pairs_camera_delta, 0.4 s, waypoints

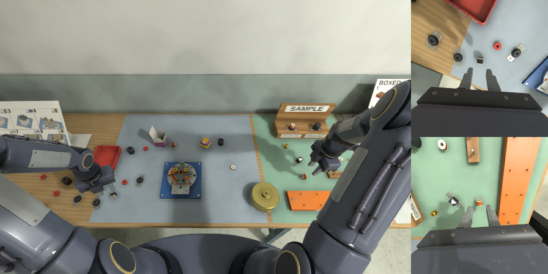R 435 126 792, 0 61 79, 6 79 -61, 31. L -371 199 740, 0 61 79, 92 -30 24, 31. Base. Head 0 52. Camera 1591, 0 -61 -79

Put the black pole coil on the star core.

R: position x=-2 y=+2 z=+2 rotation rx=+0.1 ry=+0.1 rz=-0.1 | L: position x=+2 y=+37 z=+49 rotation rx=-0.2 ry=+1.2 rz=+1.4 | base forward=+0 left=+0 turn_left=+0.0
